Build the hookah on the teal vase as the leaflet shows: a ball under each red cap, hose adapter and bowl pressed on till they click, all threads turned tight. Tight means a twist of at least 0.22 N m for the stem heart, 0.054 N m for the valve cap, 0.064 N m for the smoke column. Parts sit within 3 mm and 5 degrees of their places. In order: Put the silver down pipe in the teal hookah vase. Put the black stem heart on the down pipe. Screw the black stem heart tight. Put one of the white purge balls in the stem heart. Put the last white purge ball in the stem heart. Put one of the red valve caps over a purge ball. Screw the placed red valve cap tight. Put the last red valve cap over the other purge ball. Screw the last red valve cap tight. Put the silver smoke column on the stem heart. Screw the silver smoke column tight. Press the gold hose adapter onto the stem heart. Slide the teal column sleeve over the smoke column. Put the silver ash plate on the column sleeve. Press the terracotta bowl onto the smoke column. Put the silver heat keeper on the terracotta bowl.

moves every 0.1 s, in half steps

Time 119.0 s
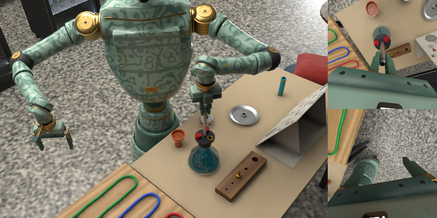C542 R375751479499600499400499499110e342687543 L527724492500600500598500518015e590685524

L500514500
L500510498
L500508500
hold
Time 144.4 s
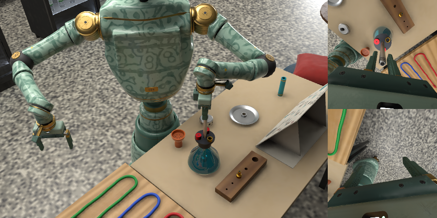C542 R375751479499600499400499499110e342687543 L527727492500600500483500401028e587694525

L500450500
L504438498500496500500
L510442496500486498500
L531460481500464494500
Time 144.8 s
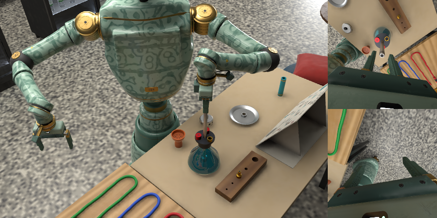C542 R375751479499600499400499499110e342687543 L528715491501600499488499401035e589684522

L555484468502440490500
L563504464502428488500
L563514464502424488500
L557522468504422488500
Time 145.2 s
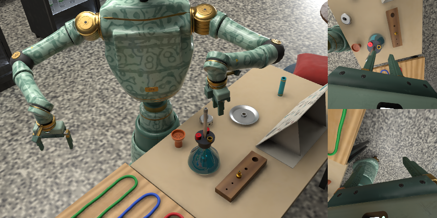C542 R375751479499600499400499499110e342687543 L540715484508600503536500407035e593677524

L551528472506424488500
L545532476508426488500
L539536479508424490500
L533538481508426492500
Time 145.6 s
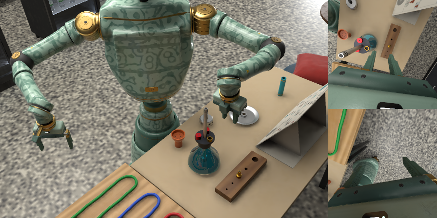C542 R375751479499600499400499499110e342687543 L549721479511598514577501436035e593675524

L532542485510426494500
L528544487512426496500
L524544487510428496500
L520544487510428498500
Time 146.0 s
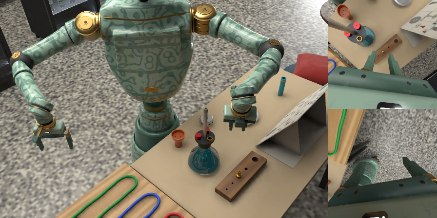C542 R375751479499600499400499499110e342687543 L555730475503596527599501487035e591677523

L516546489510428500500
L512548492510428502500
L510550490510428504500
L510550490508430506500
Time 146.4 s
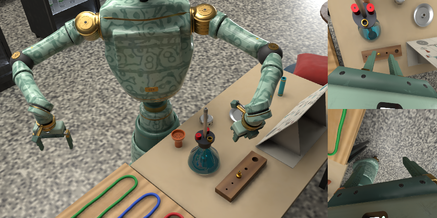C542 R375751479499600499400499499110e342687543 L559742472483593532589500546035e591681523

L508552490508430506500
L506554490506428508500
L504554490504430508500
L504556490504432508500
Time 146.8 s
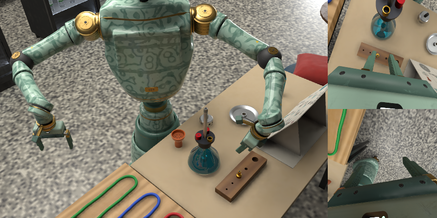C542 R375751479499600499400499499110e342687543 L560752470465590525558500581035e592687527

L502560490502430510500
L500560490500430512500
L502562490500432510500
L502558492498442508500
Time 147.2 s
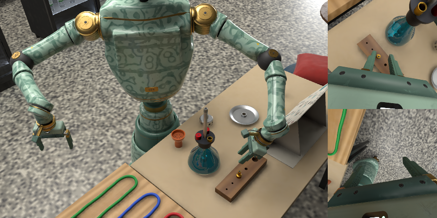C542 R375751479499600499400499499110e342687543 L560765468450586506511499599035e594693533

L500552494498452508500
L500530496498472504500
hold
L500500500498500500500
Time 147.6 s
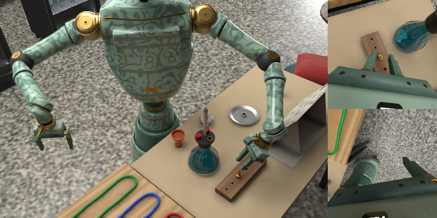C542 R375751479499600499400499499110e342687543 L560774466447584491482499598035e595696537

hold
hold
L498498502
hold
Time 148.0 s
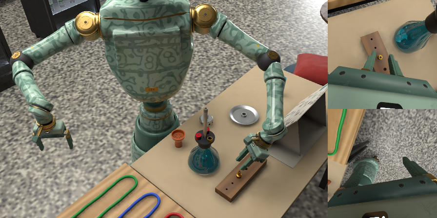C542 R375751479499600499400499499110e342687543 L560774467446584490482500598035e595696537

L498510500
L498530498
L498544498
L498546498
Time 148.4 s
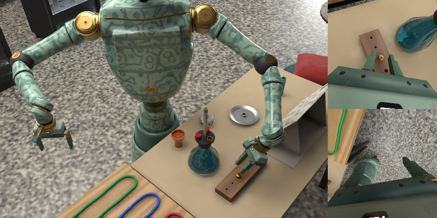C542 R375751479499600499400499499110e342687543 L560781466446584491482500598035e592699536

L500546500
L500542500
L500532502
L500516502
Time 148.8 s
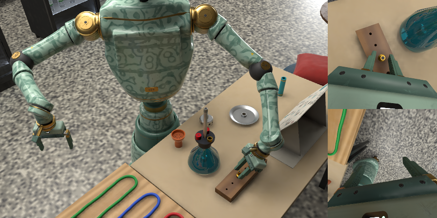C542 R375751479499600499400499499110e342687543 L560789466446584491482500598035e587705534

hold
hold
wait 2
L500498498
hold
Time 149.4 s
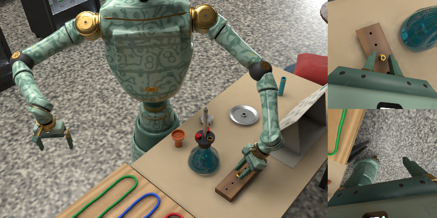C542 R375751479499600499400499499110e342687543 L560789466446584490482500598035e587705534

hold
hold
L500500500498500500465
hold
hold
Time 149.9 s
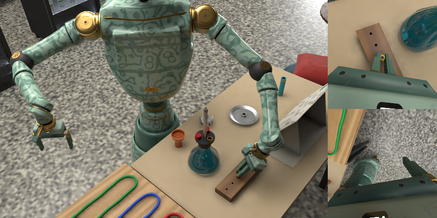C542 R375751479499600499400499499110e342687543 L560789466446584490482500598011e587705534

L500498500
hold
hold
L500476500e516480499
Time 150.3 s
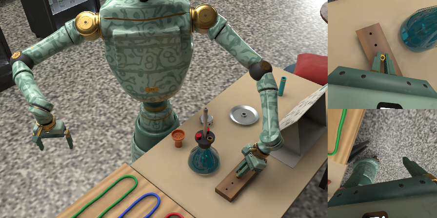C542 R375751479499600499400499499110e342687543 L560789466446584490482500598011e587705534

L500452500500504500500
L496424504500518500500
L492406510502532500500
L486392514502546502500
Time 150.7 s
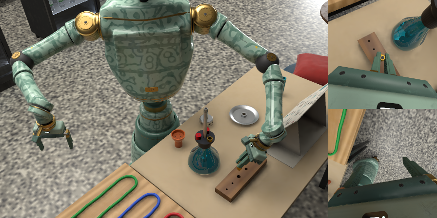C542 R375751479499600499400499499110e342687543 L559772467446584499498501600011e593697535

L479388521502554502500
L465390527502560502500
L455394534502562502500
L441404542502562500500e497462476
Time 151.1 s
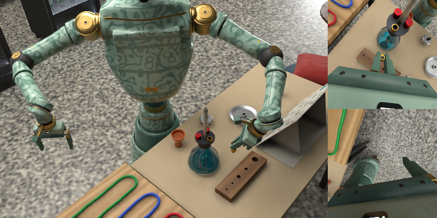C542 R375751479499600499400499499110e342687543 L551749473450584521540501592011e595688532

L430420550502560500500e493468474
L422444555502556502500e485480470
L420466555502550502500
L433490544502538502500
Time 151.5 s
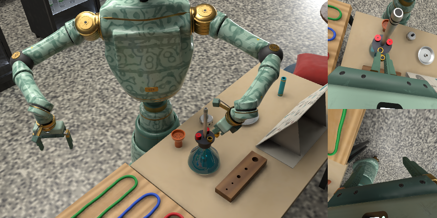C542 R375751479499600499400499499110e342687543 L535739484462584538571500570011e593683526

L455506530502524500500
L476508515
L492502506500504502500
L500500502
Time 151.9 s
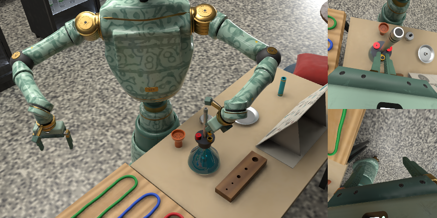C542 R375751479499600499400499499110e342687543 L530740487465584542577500564011e590685524

L502500500500500500500
L500502500
L500510502
L500518504
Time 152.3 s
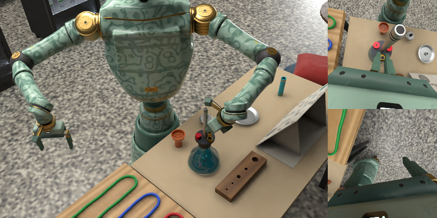C542 R375751479499600499400499499110e342687543 L531742487465584542577500564011e590685524

L500520504
L500518502
L500518500
L500516500
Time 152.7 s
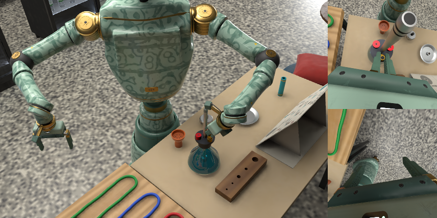C542 R375751479499600499400499499110e342687543 L530746487465584542577500564011e590688524

L502514500
L500514500
L500512500
hold
hold
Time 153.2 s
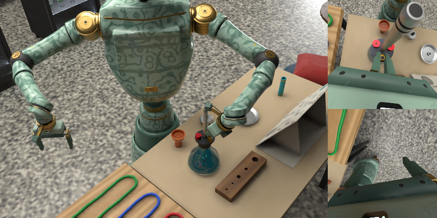C542 R375751479499600499400499499110e342687543 L531747487465584542576500564011e589688524

L500514502
L498520502
L498524504
L496522504
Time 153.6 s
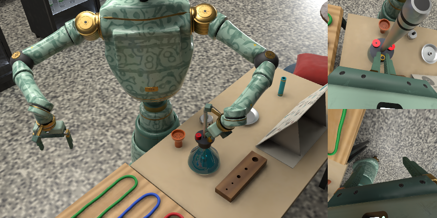C542 R375751479499600499400499499110e342687543 L530749487465584542576500565011e589689524

L498522504
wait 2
L498516502
L498510502
L500504500
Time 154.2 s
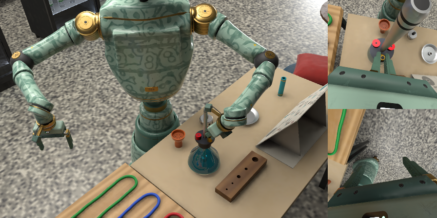C542 R375751479499600499400499499110e342687543 L531749487465584542576500565011e589689524

L500498500
hold
L500498498
hold
hold
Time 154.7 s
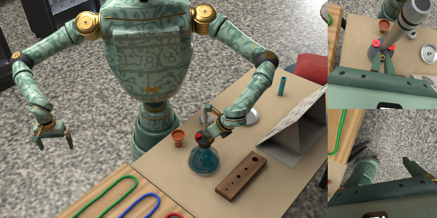C542 R375751479499600499400499499110e342687543 L530749487465584542576500564011e589689524

L500498498500500500517
hold
L500498500
hold
hold
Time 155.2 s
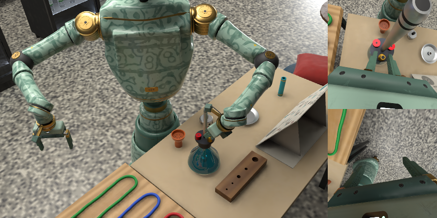C542 R375751479499600499400499499110e342687543 L531748487465584542576500564028e589689524

hold
L508480492500500500522
L519460481500498500500
L531446479498488498500
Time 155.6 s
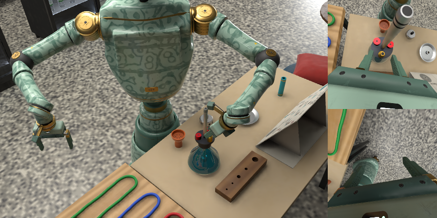C542 R375751479499600499400499499110e342687543 L533743484464584541575500566050e589687524

L545442480496476496500
L571446478496462496500
L595454475496450494500
L609464470496440492500
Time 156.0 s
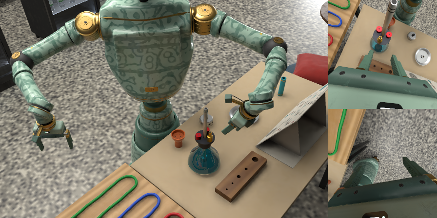C542 R375751479499600499400499499110e342687543 L550732479457587526551500586050e597679532

L611470468496436492500
L611474470498434490500
L615478468498432490500
L619482468498432490500
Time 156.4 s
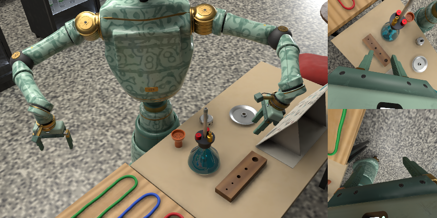C542 R375751479499600499400499499110e342687543 L574727472456590502504500600050e604674543

L619484470500434488500
L621484470502434488500
L619488470502436490500
L615494472502442490500
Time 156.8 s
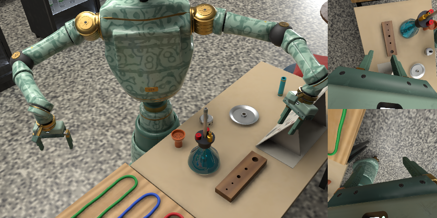C542 R375751479499600499400499499110e342687543 L600724466465592484457500590050e606672546

L609498474502450492500e493492480
L587502479502462494500
L556508486502476494500
L528508493502488496500
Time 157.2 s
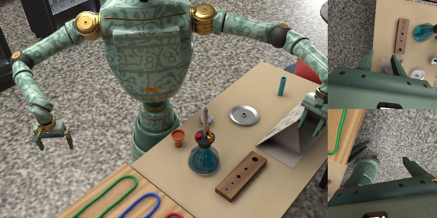C542 R375751479499600499400499499110e342687543 L617725462473594478436500577050e604671542

hold
hold
hold
hold
B499499505
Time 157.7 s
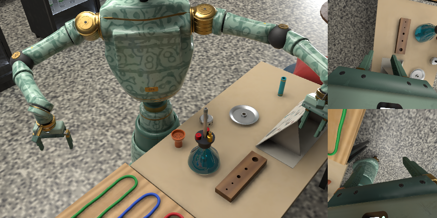C542 R375751479499600499400499499110e342687543 L617725462474594478436500577050e604672541

B498498515
B497496528
B496495539
B495493549
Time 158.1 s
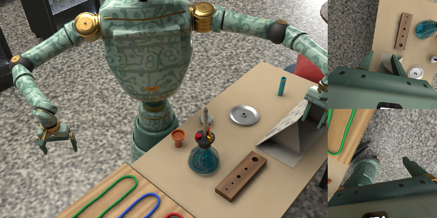C542 R382751473499600499400499491110e344687534 L624725475476594476430500572050e605672553

B494491557
B493490565
B492490572
B491489576
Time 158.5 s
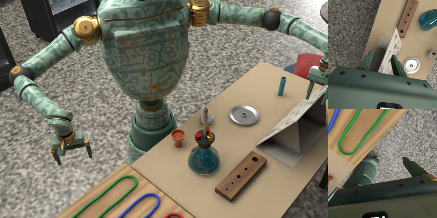C542 R400751461500600499404499473110e352687514 L638725508481594472418500557050e605672581

B491488579
B492488580
B492488578
B492489575
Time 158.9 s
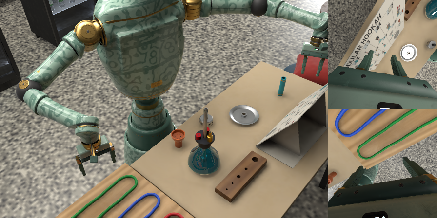C542 R426751451500600499413499451110e366687491 L646725552487594468407500537050e597672615

B492490572
B493491564
B493491558
B494493549
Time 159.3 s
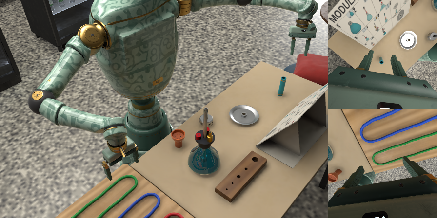C542 R449751448500600499424499435110e383687475 L645725590494594466402500517050e584672642

B496495537
B497496527
B498498515
hold
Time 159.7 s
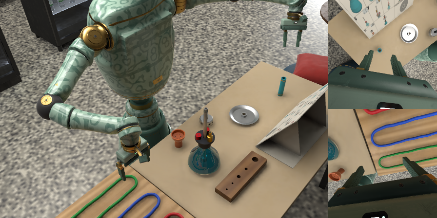C542 R459751448500600499430499429110e390687469 L642725606497594466400500509050e577672653

hold
hold
hold
hold
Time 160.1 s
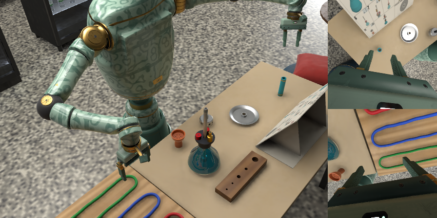C542 R459751448500600499430499429110e391687469 L642725606497594466400500509050e577672653

L498512500500494500500
L498528500500486500500
L498552498500474500500
L498572498500462500500
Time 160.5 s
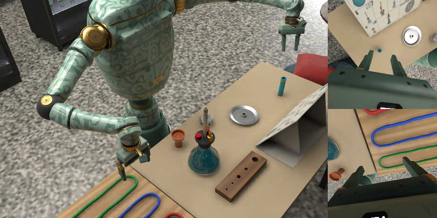C542 R459751448500600499430499429110e390687469 L642731606500594466400500499050e576673655

L498588500500450498500
L498598502500442498500
L498596500500444498500
L500588500500450498500
